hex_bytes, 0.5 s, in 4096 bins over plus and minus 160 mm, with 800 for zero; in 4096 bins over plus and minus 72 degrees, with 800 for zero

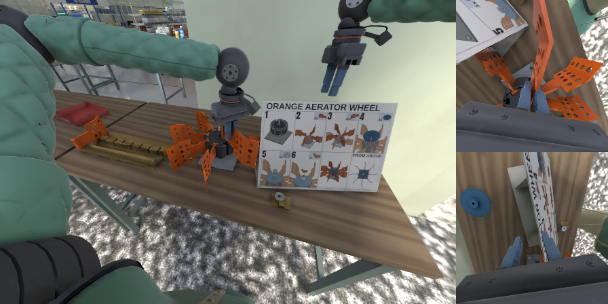R 324 177 495, 0 99 -15, -3 -15 -99, 40. L 8 305 424, -1 100 1, -87 0 -49, 7. Base. Camera 475, 0 66 75, 100 0 0

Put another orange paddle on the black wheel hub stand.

7FC8037FE800800800A348067F68B8800800800FFF800800800
